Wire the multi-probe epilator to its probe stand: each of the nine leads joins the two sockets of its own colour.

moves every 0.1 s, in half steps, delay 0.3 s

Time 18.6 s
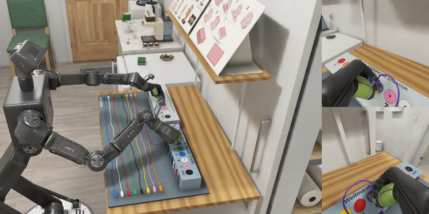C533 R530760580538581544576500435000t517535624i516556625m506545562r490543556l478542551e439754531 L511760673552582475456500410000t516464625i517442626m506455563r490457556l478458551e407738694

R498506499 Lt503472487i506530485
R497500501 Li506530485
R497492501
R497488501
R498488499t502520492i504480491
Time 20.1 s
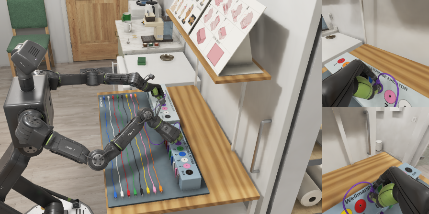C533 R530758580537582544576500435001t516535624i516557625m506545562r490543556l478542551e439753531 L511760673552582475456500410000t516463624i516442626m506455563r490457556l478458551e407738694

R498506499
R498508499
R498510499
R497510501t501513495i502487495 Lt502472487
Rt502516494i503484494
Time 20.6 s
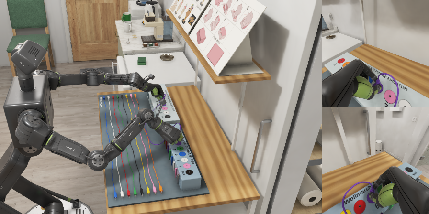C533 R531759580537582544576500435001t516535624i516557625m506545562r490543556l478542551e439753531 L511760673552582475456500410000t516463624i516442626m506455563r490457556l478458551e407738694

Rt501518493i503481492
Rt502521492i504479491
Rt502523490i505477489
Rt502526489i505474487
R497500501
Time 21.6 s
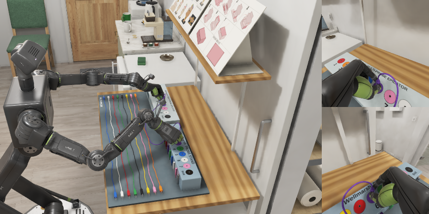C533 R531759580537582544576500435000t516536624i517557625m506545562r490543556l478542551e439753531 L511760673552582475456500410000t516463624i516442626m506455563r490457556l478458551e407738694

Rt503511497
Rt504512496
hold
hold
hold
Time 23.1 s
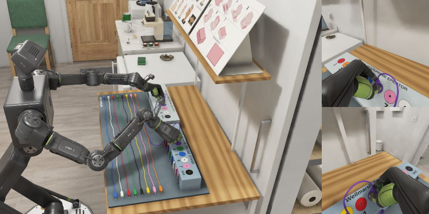C533 R530759581537582544576500435001t516535624i516557625m506545562r490543556l478542551e439754532 L511760673552582475456500410000t516463624i516442626m506455563r490457556l478458551e407738694

Rt501514495i503485494
Rt501517494i503483493
Rt502520492i504480491
Rt502523491i504478490
Rt503525490i505476489
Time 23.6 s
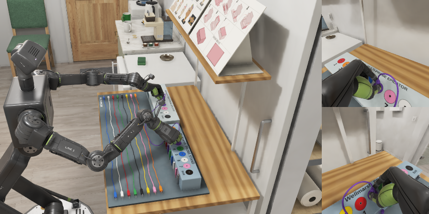C533 R530760581537582544576500435001t516535624i517557625m506545562r490543556l478542551e438754532 L511760673552582475456500410000t516463624i516442626m506455563r490457556l478458551e407738694

R498500499t503526489i505474487 L498508499
R499502497 L497520498
R500508496 L497530498
R500520496 L497526498
R501528498 Le501502498
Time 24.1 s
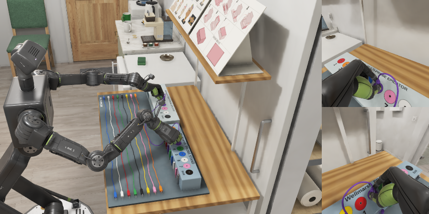C533 R530760581537582544576500435000t516536624i517556625m506545562r490543556l478542551e438754532 L511761673552581475456500410000t516463624i516442626m506455563r490457556l478458551e407739694

R501524498 Lt500473488
hold
hold
R500506500t501519493i503481492 L499512497t500480492i504522491
R500502500t500506498i500494498 L499502497t500494498i501507498
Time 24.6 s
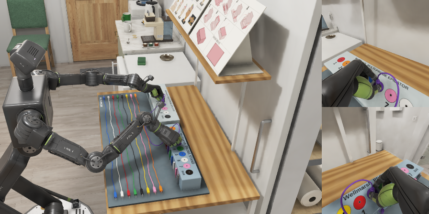C533 R530763580538581544576500435000t517536624i517556625m506545562r490543556l478542551e438756531 L511761673553581475457501410000t516463624i516443626m506455563r490457556l478458551e407739694

R500500500t499499500i498501500 L499502497t500501500i500499500
R500496500t499498500i496503500 L499500497t500503500i500497500
R497488501i499502500 L498490496t500504500i500496500
R497474501 L498476496
R494466501 L498468496t501501500m500500501
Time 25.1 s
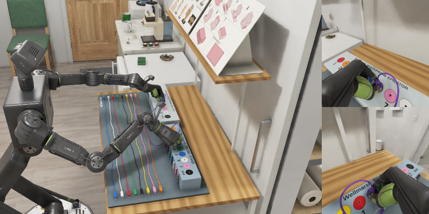C533 R530763580537582544576500435003t517533624i517558625m506545562r490543556l478542551e438756531 L511762673552582475456500410003t516465624i516440626m506455563r490457556l478458551e407738694

R494468501 L497468498t500499500i500500499m500500502r500501502l500501501
R494478501 L498480499t499500500i500501499m500501507r500502506l501502505
Rt499500500i499500500m500500502r500499502l500499501 L498492499t499500500m500501504r500501505l500501504
Ri499501500m500499507r500500504l501498505 Lm500501507r500503504l501502504
Rm500499505r500499504l500499503 Li500501500m500500505r500502504l501501504
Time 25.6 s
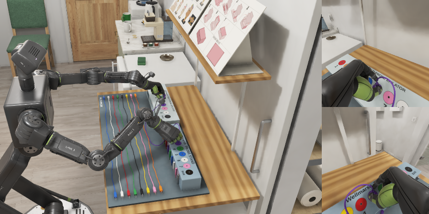C533 R530757581537582544576500435004t517533624i517559625m506545562r490543556l478542551e439754532 L511756672552582475456500410006t516467624i516438626m506455564r490458557l478459552e408736694

R498498499m500499507r500498506l501498505 Lm500500505
Rm500500505l501499504
Rt499500500m500500505r500500503l501499504 L496496500r500499501l500500501
Rr500500502 Lr500499501l500500501
Rr500500502 Lr500499501
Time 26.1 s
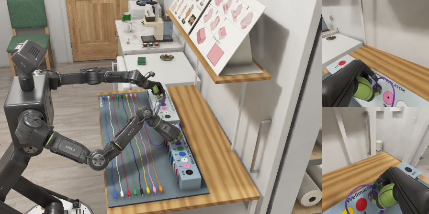C533 R529757581537582544576500435004t516533624i516560625m507544570r490541562l478539556e439753532 L511756672552582475456500410004t515467624i516439626m506457573r490461564l479461558e408736694

hold
Lr500500501
hold
Rt500505500i500495500 Lt500495500i500505500
hold
Ri500495500 Lt500495500i501506500
Rt500504500i501494500 Lt500496500i501506500
Rt500504500i500499500 Lt500496500i501506500
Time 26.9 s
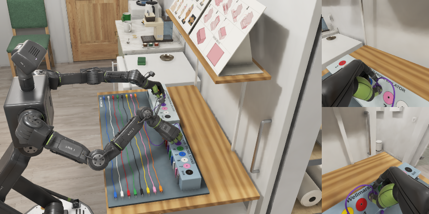C533 R529757581537582544576500435003t515534624i516559626m507544574r490541566l479539559e439753532 L511756672552582475456500410003t515466624i516440626m506457574r490460566l478461560e408736694

Rt500504500i500500499 Lt500497499
Rt500505500i500501499 Lt500493498i501508498m500500498r500499498l500499498
Rt500504499i501492498 Lm500500497r500500497l501500497
Rt501506498i502489497m500500497r500500498l500501498 Lm500500497r500500497l501500497
Rr500500497l500500497 Lm500500497r500500497l501500498
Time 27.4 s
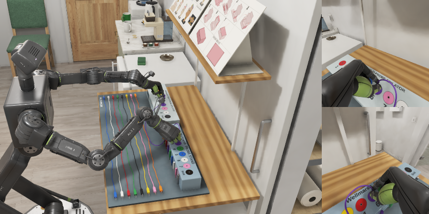C533 R529757581537582544576500435000t515539625i516555626m507544574r490541566l479539559e439753532 L511755672552582475456500410000t516462625i517445626m506457574r490460566l478461560e408736694

R497508501m500500497r500500497e502498497 L497506498t500493498m500500497l500499498
R497520501t500506498m500500497r500500497l500500498 L497520498i501508498r500499498
R499522502 L500530500m500500498
R499514502 L504536500r500499499l500500499
R500510504m500500498r500501498l501501499 L504538500
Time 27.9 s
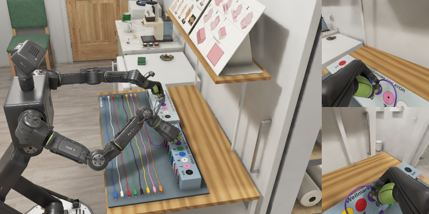C533 R529757581537582544576500435000t516539625i517553626m507544571r490541563l479539557e439753531 L511756672552582475456500410000t516462625i517446626m506457569r490460562l479460556e408736694

L501536503
L494534506
L488534504
R501510503 L490526501e498502503
L498514496e504494498
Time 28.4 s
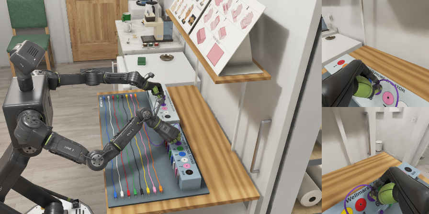C533 R529758580538581544576500435000t517539625i517553626m507544567r490541560l479540555e439753531 L512757672554580475456501410000t517464625i517448626m506457567r490459560l478460554e408738694

L500508496
L499508494
hold
hold
L498518496
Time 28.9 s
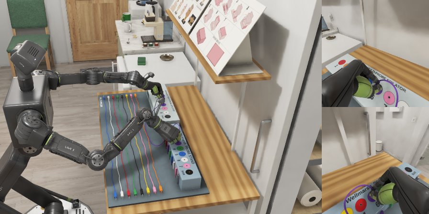C533 R530758581538581544576500435000t516539625i517553626m507544567r490542560l479540555e439753531 L511757673553581475457500410000t517464625i517448626m506457567r490459560l478460554e408736694

L498526496
L494532494
L495536492
L500538493
L505540496
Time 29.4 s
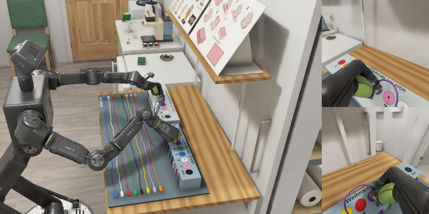C533 R529758581538581544576500435000t516539625i517553626m507544567r490542560l479540555e439753531 L511757672554581475457501410000t517463625i517448626m506457567r490459560l478460554e407737694

L502540501
L495538504
L491538504
L487532499
L490532496
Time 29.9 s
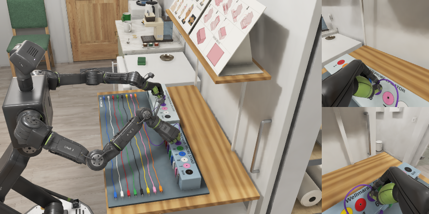C533 R529758581538581544576500435000t517539625i517553626m507544567r490542560l479540555e439753532 L512758673554580475456501410000t517463625i517448626m506457567r490459560l478460554e408737694

L497530493
L497516493
L496502495
L496500495
hold
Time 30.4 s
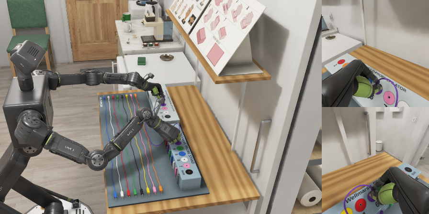C533 R529758581538581544576500435000t516538625i517553626m507544567r490542560l479540555e439753531 L511758673553581475457501410000t518463625i517447626m506457567r490459560l478460554e407738694

hold
R496508500 L495502497t499491498r500500499
R496506500t499505498i500494498m500500501r500500501 L495500497t499494498i500506498m500500501r499500500l500500501
R497504501t499499499i499501499m500500504r500499503l500500502 L495498497t499500499i500499499m500500504r500500502l500500502
R498502499t499494499i499510500m500500506r500498504l501498503 L495496497t499506499i499492500m500500506r500500504l501502503
R494496494496498502500t499493500m500500506r500498504l500498503 L491490499502502504500t499507499i498488500m500500505l501502503
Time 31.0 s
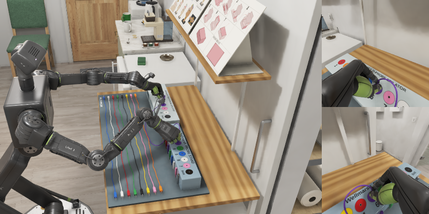C533 R530758581538582544576500435000t516538625i517553626m507544567r490542560l479540555e439753531 L511758672552582475457500410000t516462625i517446626m506457567r490459560l478460554e408737694

R490484489493496500500t499494500i499509499r500500502l500499503 L485482505507504504500i498490499
R484464485486492503500i499503499r500500502 L479464508512508507500i499496498m500500501r500500502l500500501
R478450479480488506500t500499500 L471452512518512513500i500500499l500499501e499460513
R474446470474486507500r500500501 L464444520521516516500i500501500
R469450459470484507500 L456450529523516519500r500501501l500499501
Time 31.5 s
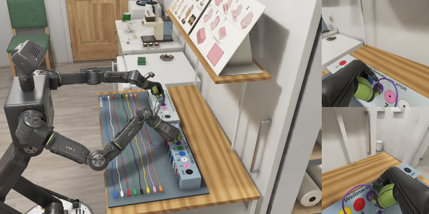C533 R529757580536583542577499436006t515531624i516562626m507544574r490540565l479538558e439752531 L510756673550583476455501411007t515469624i515436626m506457574r490459564l479462558e407736695

R466460450470482507500i500500501 L450462534525518521500i500501500
R465474443469482509500 L445474538526518519500
R465486440469482509500 L443486542526518519500
R465492440469482509500 L443494545525518521500
R466498438470482510500 L446500548525516521500
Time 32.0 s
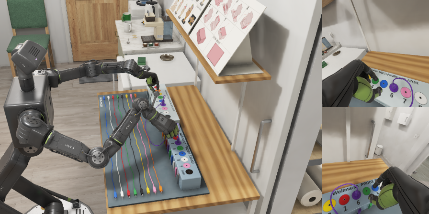C533 R521745568525594522586489450008t515530624i515563626m507544574r490540566l479539559e441743522 L498744681532594489441511420008t515470624i515437625m506457574r490460566l479461559e403725703

R468502435471482508500e484488447 L447502550525516521500
R472506435470482507500e482486446 L451506552523518519500
R477510436469484509500 L452510553524518518500
R482514434469484509500 L457516556526518519500
R487518435470482510500 L463520559525518521500
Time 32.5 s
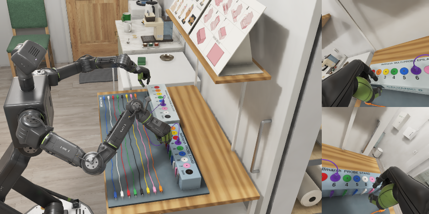C533 R512744551516599498594484470008t515530624i515563626m507544574r490540566l479539559e437740508 L483744694513599508427515434008t515470624i515437625m506457574r490460566l479461560e393722711

R491524435471482508500 L467524560525516521500e466492521
R496530436470482507500 L471530557524516518500e470496517
R498538440470482507500 L476536553524518518500
R499548450469484509500 L479546548525518521500
R503558466470484507500 L485558535525518521500
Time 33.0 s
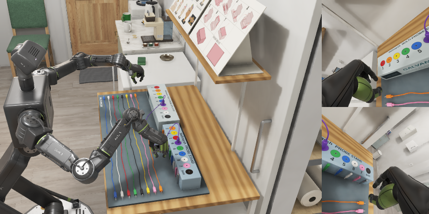C533 R508749534511596474598485488008t515530624i515563626m507544574r490540566l479539559e432739498 L473749709500596528415514449008t515470624i515437625m506457574r490460566l479461560e385722717

R505566482470482507500 L492566521524518518500
R502564494469482509500 L496566507526518519500
R500554500471484508500 L498556499524516518500
R501542503475486506500 L500542496521514516500
R501530503481488504500 L499530497516510512500
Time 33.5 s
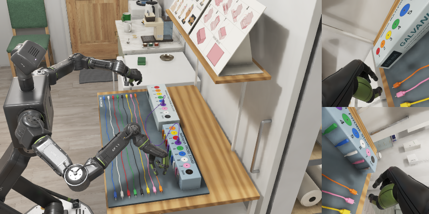C533 R509763521511586449599492508008t515530624i515563626m507544574r490540566l479539559e427742491 L468762721489586550406508467008t515470624i515437625m506457574r490460566l479461560e379725719

R499514502 L498514499508506505500
R497502501497498501500 L498502499
hold
hold
R497512501488500497500 L499514502514500504500
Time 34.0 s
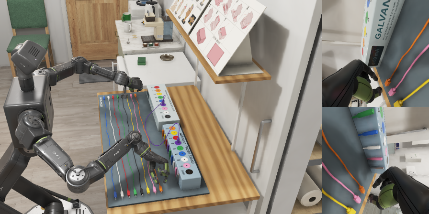C533 R510773521513575435598500520008t515530624i515563626m507544574r490540566l479539559e426745493 L468773721485575565402500478008t515470624i515437625m506457574r490460566l479461560e382729717

R496530502473498495500 L499530502527502505500
R498538503469496492500 L500538500530504505500e524514484
R498532503474496493500 L501534498526502504500
R503520502485498498500 L504518500515500502500
R508508503496500500500 L507508500
